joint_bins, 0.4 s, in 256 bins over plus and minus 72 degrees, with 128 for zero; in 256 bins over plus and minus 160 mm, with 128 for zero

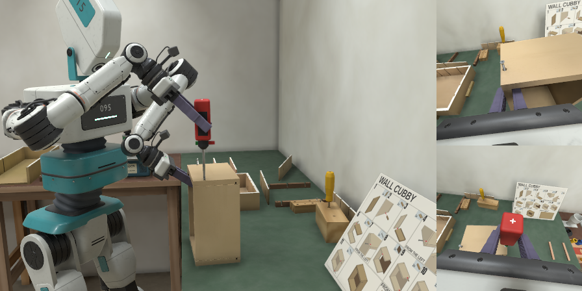R joints 91 32 -59 105 -110 85 38, 556 -50 402, 61 37 -70, 52 -86 0, 42. L joints 114 -9 -126 112 -104 95 156, 448 95 173, 64 51 -57, 63 -78 0, 15. Torso joints 388. Base. Camera 1162 -1036 577, -49 85 -20, 87 50 -2

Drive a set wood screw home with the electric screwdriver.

128 128 128 128 128 128 128 3 128 128 128 128 128 128 128 0 128 128 128 128
